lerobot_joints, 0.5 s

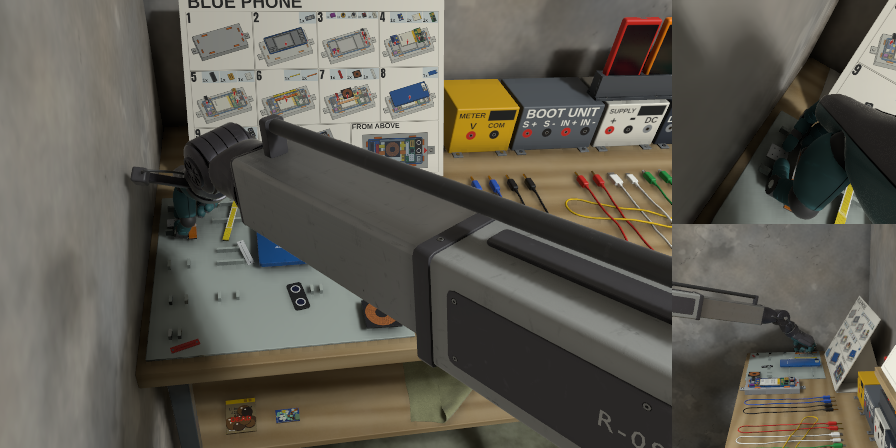R joints 37 75 245 -7 -36 36, 718 -490 1, 24 13 -96, 45 -89 -1, 0, tips 18 34 105, 19 60 104, 7 34 80, -9 30 73, -17 31 64. Torso joints 680. Base. Camera 356 107 588, 15 -74 -65, -97 -25 6
{"j1.pos": 37.1, "j2.pos": 74.8, "j3.pos": 245.3, "j4.pos": -7.1, "j5.pos": -35.9, "j6.pos": 35.7, "grip.pos": 0, "thumb_x.pos": 17.8, "thumb_y.pos": 34.2, "thumb_z.pos": 104.5, "index_x.pos": 18.7, "index_y.pos": 59.6, "index_z.pos": 104.3, "middle_x.pos": 6.8, "middle_y.pos": 33.6, "middle_z.pos": 80.3, "ring_x.pos": -8.6, "ring_y.pos": 29.6, "ring_z.pos": 72.9, "little_x.pos": -17.1, "little_y.pos": 30.9, "little_z.pos": 64.2, "t1.pos": 680.5, "forward.pos": 0.0, "left.pos": 0.0, "turn_left.pos": 0.0}

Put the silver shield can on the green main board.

{"j1.pos": 38.1, "j2.pos": 77.5, "j3.pos": 224.7, "j4.pos": -5.6, "j5.pos": -38.4, "j6.pos": 33.5, "grip.pos": 0, "thumb_x.pos": 17.6, "thumb_y.pos": 35.4, "thumb_z.pos": 102.8, "index_x.pos": 19.6, "index_y.pos": 56.6, "index_z.pos": 102.3, "middle_x.pos": 6.7, "middle_y.pos": 33.9, "middle_z.pos": 79.1, "ring_x.pos": -8.7, "ring_y.pos": 29.1, "ring_z.pos": 70.7, "little_x.pos": -16.3, "little_y.pos": 31.0, "little_z.pos": 63.8, "t1.pos": 680.5, "forward.pos": 0.1, "left.pos": 0.0, "turn_left.pos": 0.0}
